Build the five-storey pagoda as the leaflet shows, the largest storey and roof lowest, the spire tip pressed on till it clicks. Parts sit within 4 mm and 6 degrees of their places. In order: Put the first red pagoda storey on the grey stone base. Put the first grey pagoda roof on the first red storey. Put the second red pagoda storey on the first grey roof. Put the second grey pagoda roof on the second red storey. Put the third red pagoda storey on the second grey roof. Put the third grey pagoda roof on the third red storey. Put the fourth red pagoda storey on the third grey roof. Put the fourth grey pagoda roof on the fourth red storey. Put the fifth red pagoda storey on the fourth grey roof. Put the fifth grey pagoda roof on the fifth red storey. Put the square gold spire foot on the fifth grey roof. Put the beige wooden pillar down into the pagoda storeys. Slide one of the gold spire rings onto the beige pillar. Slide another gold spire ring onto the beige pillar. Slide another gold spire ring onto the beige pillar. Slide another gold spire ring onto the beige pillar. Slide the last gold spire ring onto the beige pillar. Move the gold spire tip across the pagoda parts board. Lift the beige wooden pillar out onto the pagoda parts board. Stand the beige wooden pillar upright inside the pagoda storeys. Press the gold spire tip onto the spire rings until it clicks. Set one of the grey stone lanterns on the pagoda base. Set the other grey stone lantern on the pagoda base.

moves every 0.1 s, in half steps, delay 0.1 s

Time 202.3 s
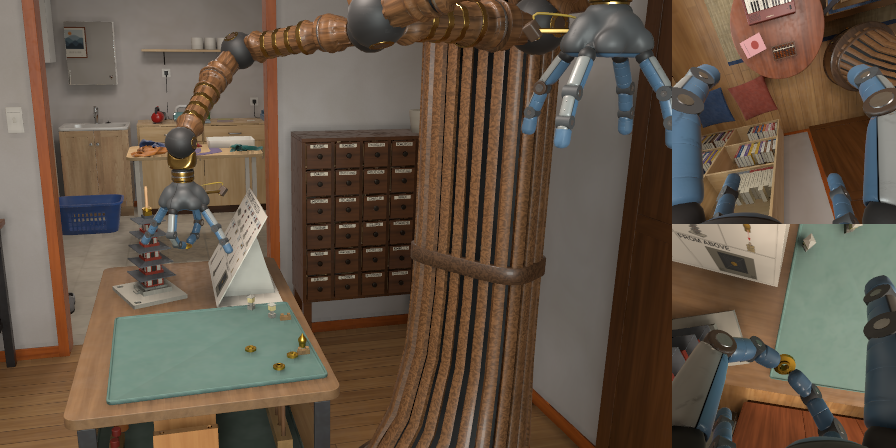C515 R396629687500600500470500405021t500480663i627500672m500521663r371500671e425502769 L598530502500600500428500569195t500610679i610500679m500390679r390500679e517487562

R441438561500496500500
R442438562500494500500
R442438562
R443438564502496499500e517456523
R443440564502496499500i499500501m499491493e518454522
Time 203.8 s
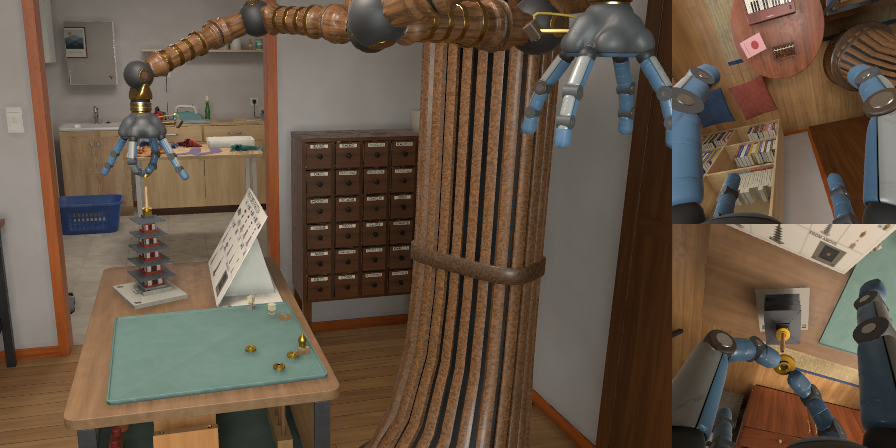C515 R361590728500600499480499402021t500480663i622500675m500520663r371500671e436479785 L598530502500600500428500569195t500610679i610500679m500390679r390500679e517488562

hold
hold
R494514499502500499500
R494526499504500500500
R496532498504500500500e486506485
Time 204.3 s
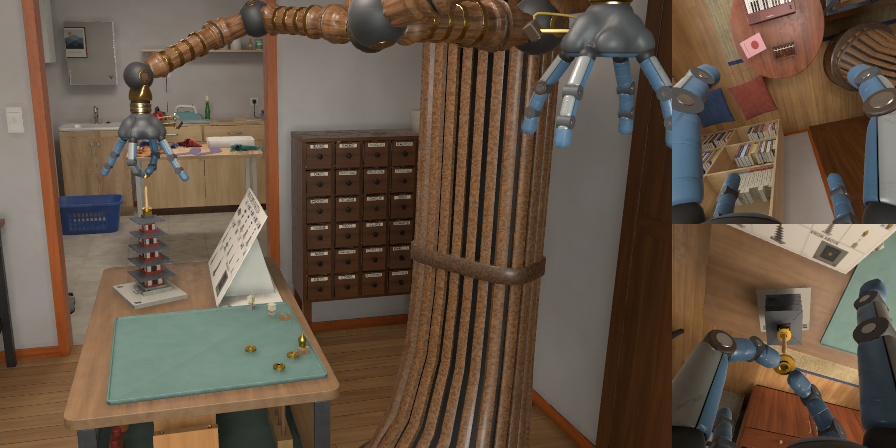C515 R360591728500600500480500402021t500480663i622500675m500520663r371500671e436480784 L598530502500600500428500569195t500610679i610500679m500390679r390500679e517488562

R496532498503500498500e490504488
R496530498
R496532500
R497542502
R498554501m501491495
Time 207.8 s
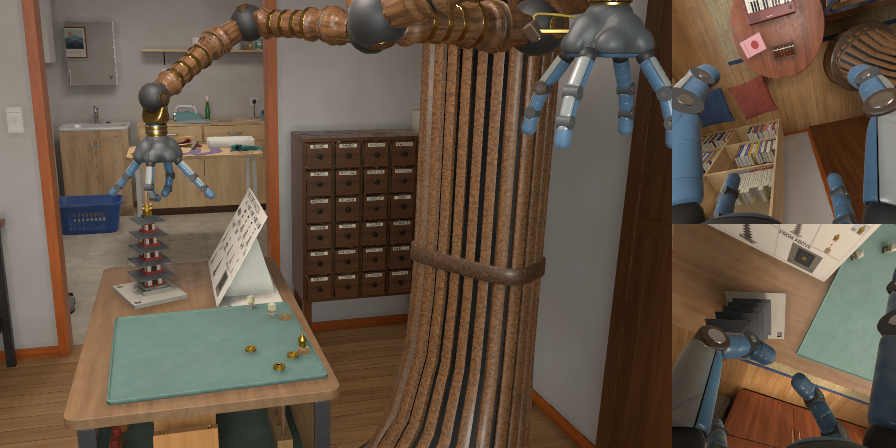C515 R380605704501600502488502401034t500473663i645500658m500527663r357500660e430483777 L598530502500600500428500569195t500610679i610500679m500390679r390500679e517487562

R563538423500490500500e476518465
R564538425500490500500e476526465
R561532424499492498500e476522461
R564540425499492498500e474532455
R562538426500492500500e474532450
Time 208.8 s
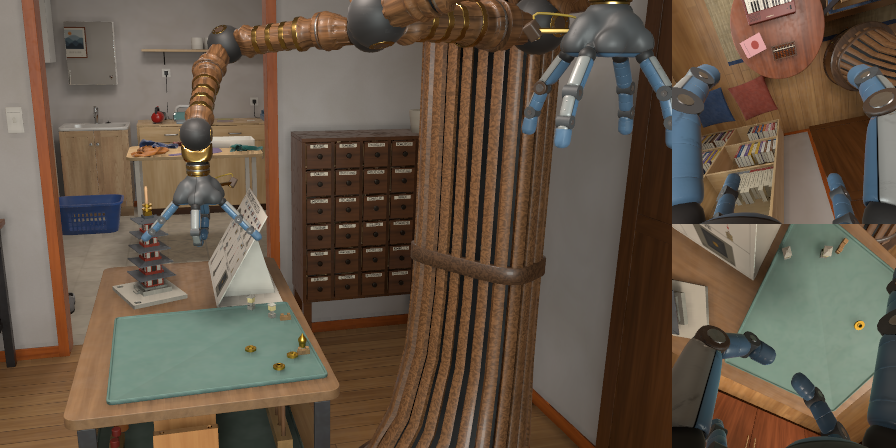C515 R414624664500600502504502400034t500473663i646500658m500527663r357500660e417499754 L598530502500600500428500569195t500610679i610500679m500390679r390500679e517487562

R562542426499492498500e485550427
R560544427498492501500e488550425
R561544428498492501500e492550423
R561544428500492500500e496552418
R560546430500492500500e500552417
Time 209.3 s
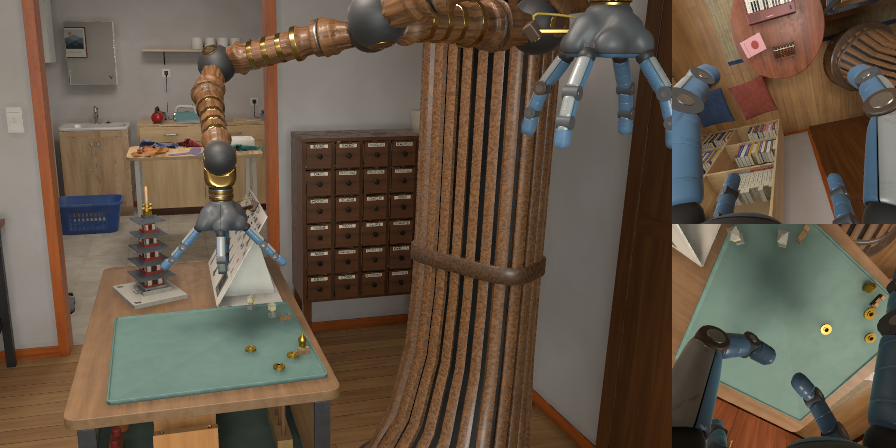C515 R432636644500600501511501401034t500473663i646500658m500527663r357500660e414513734 L598530502500600500428500569195t500610679i610500679m500390679r390500679e517488563

R561546428497492499500e506552416
R560548430497492499500
R560548430498490501500
R560548430498492501500
R558546431498492501500e524546414
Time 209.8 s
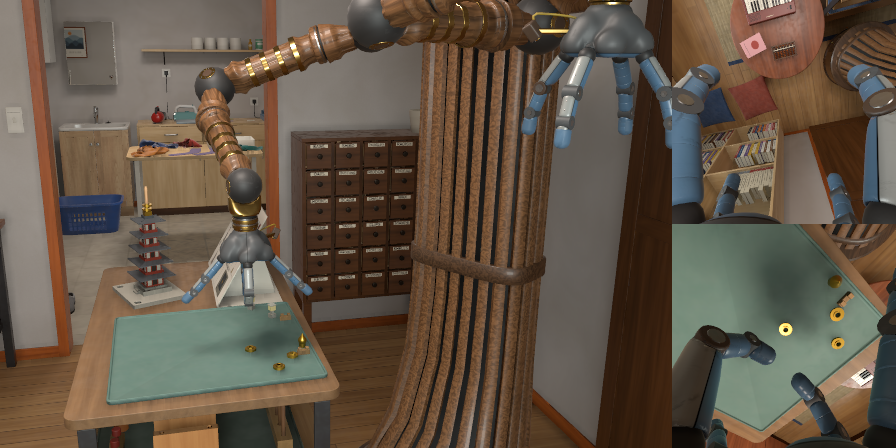C515 R449649624500600501519501402034t500473663i646500658m500527663r357500660e416527711 L598530502500600500428500569195t500610679i610500679m500390679r390500679e517487563

R556546434498492501500e527540415
R553542441497494499500e528538424
R545536448497494499500e529536437
R536530459e528530447
R528528469498496501500
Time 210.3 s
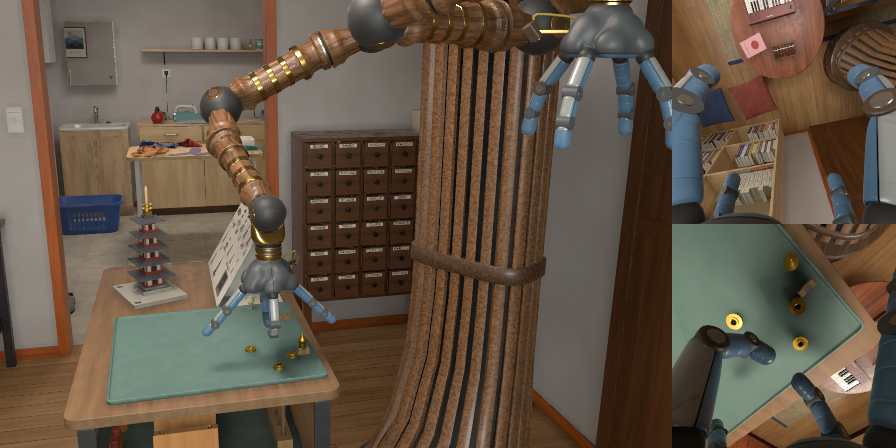C515 R463660607500600501525501403034t500473663i646500658m500527663r357500660e423539691 L598530502500600500428500569195t500610679i610500679m500390679r390500679e517488563

R519524478
R511518488
R502512496
hold
R501502502
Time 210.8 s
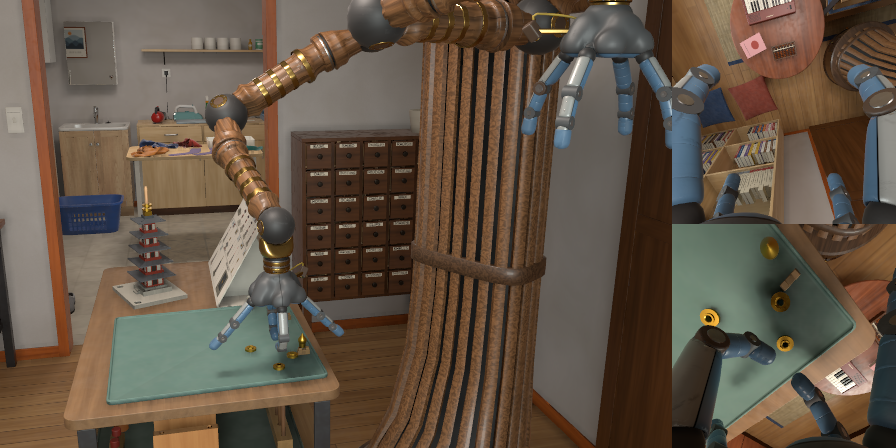C515 R467665602499600501527501404034t500473663i646500658m500527663r357500660e428543684 L598530502500600500428500569195t500610679i610500679m500390679r390500679e517487563

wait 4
R501500502
hold
R499500503
hold
hold
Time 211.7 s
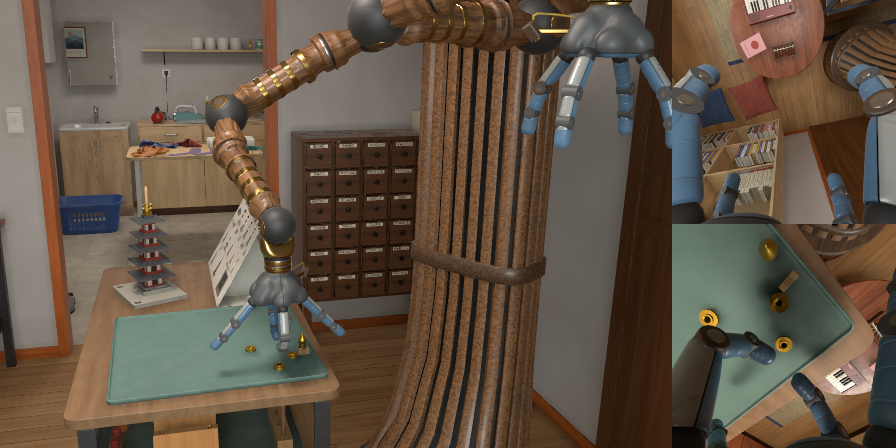C515 R467665602499600500527500404034t500473663i646500658m500527663r357500660e428543684 L598530502500600500428500569195t500610679i610500679m500390679r390500679e517487563

R498512501
R499526503
R499540503499498498500
R497548502
R499546503e517520485
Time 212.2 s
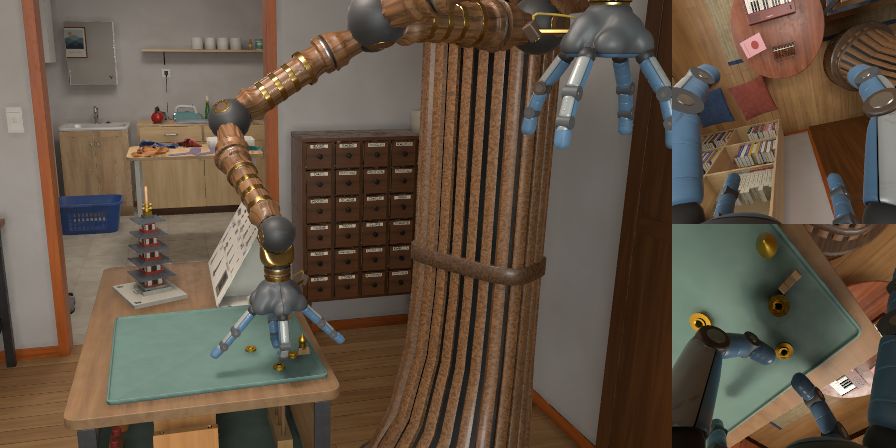C515 R467671602500600500527500404034t500473663i646500658m500527663r357500660e429546684 L598530502500600500428500569195t500610679i610500679m500390679r390500679e517487563

R499538503
R498526501
R498518501
hold
hold
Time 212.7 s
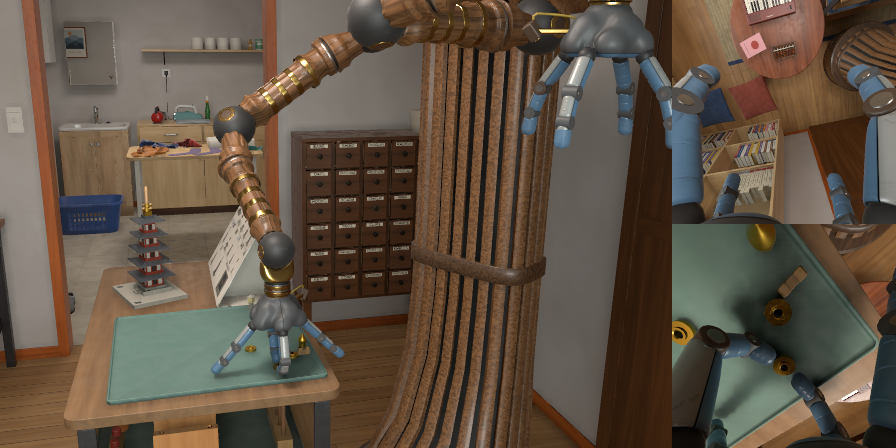C515 R467679602500600500527500404034t500473663i646500658m500527663r357500660e433550682 L598530502500600500428500569195t500610679i610500679m500390679r390500679e517488563

hold
R499502503t500505500m500495500r497500497
hold
Rt500505500m500495500
Rt500505500m500495500r497500497
Rt500505500m500495500
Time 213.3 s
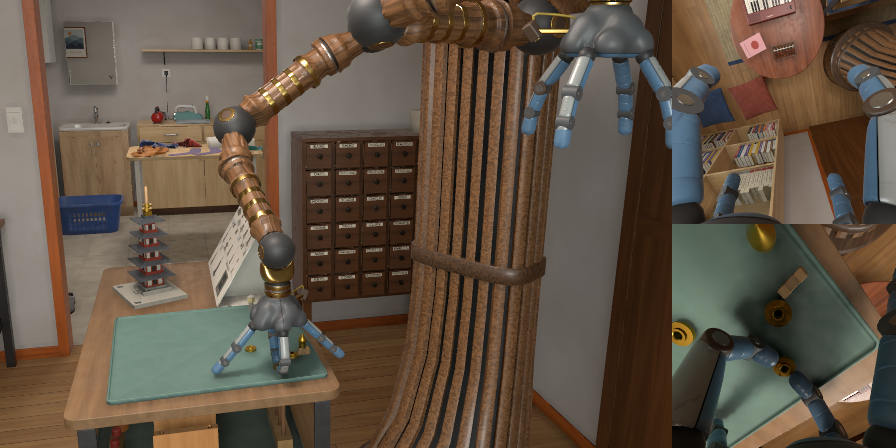C515 R467679602500600500527500404025t500478663i646500658m500522663r357500660e433551682 L598530502500600500428500569195t500610679i610500679m500390679r390500679e517488563

Rt500500499m500499499
Rt500501498m500496497r497500497
Rt500502497i497500503m500494495r500500499
R498494501i494500505m500495497r502500502
R498480501t500503498i493500506r502500502
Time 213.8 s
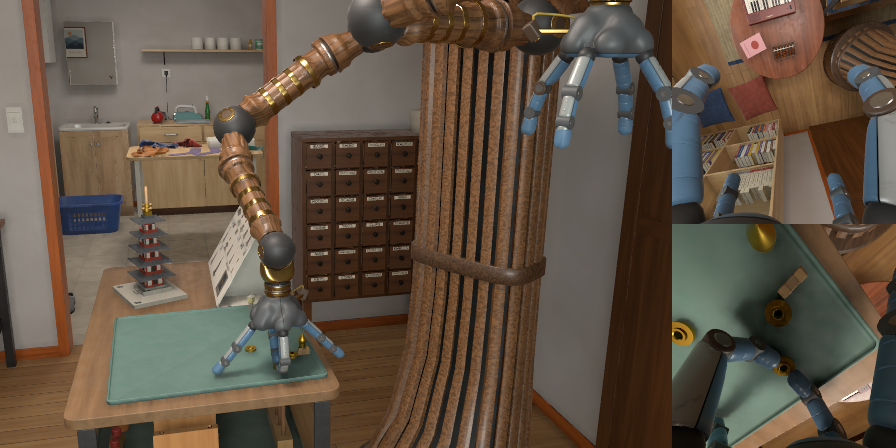C515 R467679602500600500527500404021t500480662i645500659m500520663r359500662e433551682 L598530502500600500428500569195t500610679i610500679m500390679r390500679e517488563

R498466501t500503498i493500505r502500502
R499456503t500504498i493500506m500495497r504500503
R498460501i492500506m500494496r506500504
R498472501t500505498i492500505m500493496r505500503
R500486500i494500504r502500502
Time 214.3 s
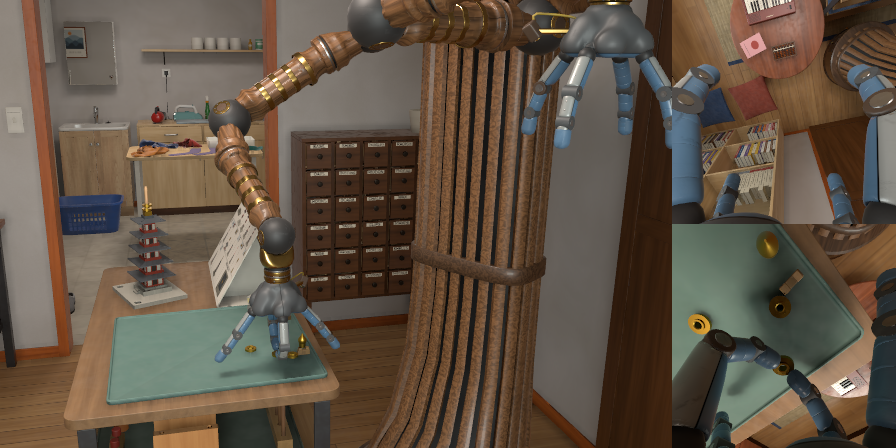C515 R467670603500600500527500404019t500480662i634500667m500519662r367500669e429546684 L598530502500600500428500569195t500610679i610500679m500390679r390500679e517488563

R500494500t500505497i495500503r499500499
Ri494500503m500492495
Ri495500503r501500501
Rt500505496i496500502r505500503
R494496506i496500502r504500502e497492492
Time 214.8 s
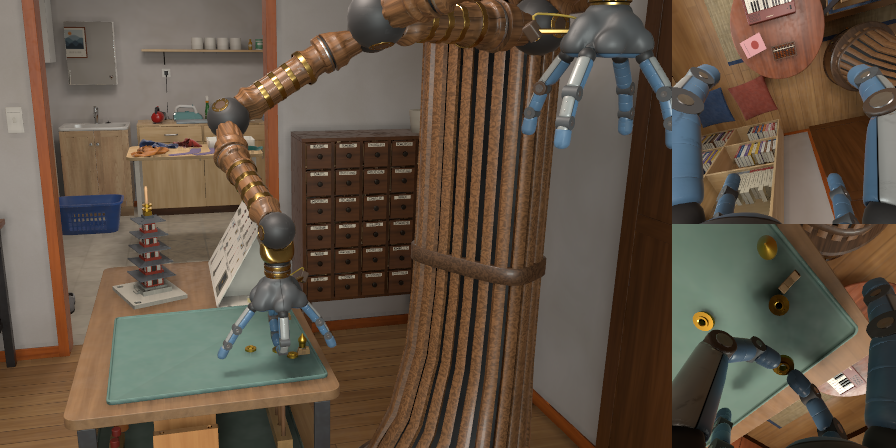C515 R468668602500600500527500404019t500481663i624500674m500519663r371500671e429545685 L598530502500600500428500569195t500610679i610500679m500390679r390500679e517488563

R489488512
R478480525i497500501r502500501
R464472544i497500501r504500502
R449464558500498500500
R439458569i497500501r503500501e464450563
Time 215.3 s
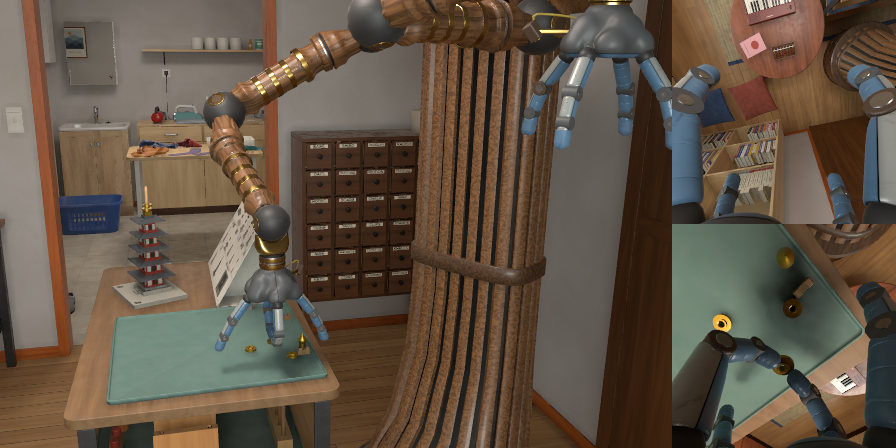C515 R463663608500600500527500404019t500481663i618500676m500519663r377500674e425541691 L598530501500600500428500569195t500610679i610500679m500390679r390500679e517488563

R438456574502498499500r503500501e464444567
R436454575502496499500r503500501e469444571
R436456575r504500502e475444573
R434454575500498500500e479440572
R435454576e483438574
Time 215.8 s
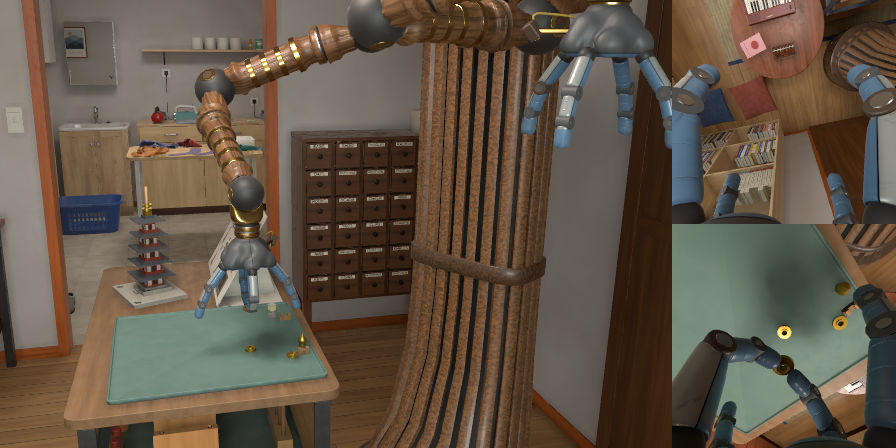C515 R446651628500600499530500405019t500481663i616500677m500519663r382500676e416526712 L598530502500600500428500569195t500610679i610500679m500390679r390500679e517487563

R435456576502498499500e488440571
R434456575e492438566
R434454575500498500500e497436570
R434454575500498500500e502438572
R436456575502498499500e505438565
